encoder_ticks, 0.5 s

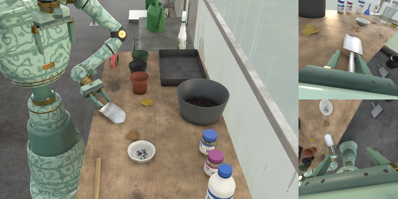R joints 126 23 -105 91 -94 108 -151, 437 -90 443, 0 0 -100, 0 -100 0, 110. L joints 38 35 -112 109 -8 -104 -34, 348 139 32, 91 -3 -41, -4 -100 -1, 50. Torso joints 483. Camera 1295 -531 872, -56 59 -58, 72 69 1
3477,2307,851,3081,980,3276,331,110,2483,2444,777,3283,1958,862,1663,50,483

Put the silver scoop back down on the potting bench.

3477,2307,851,3082,980,3276,331,110,2494,2451,770,3309,1973,843,1664,50,482
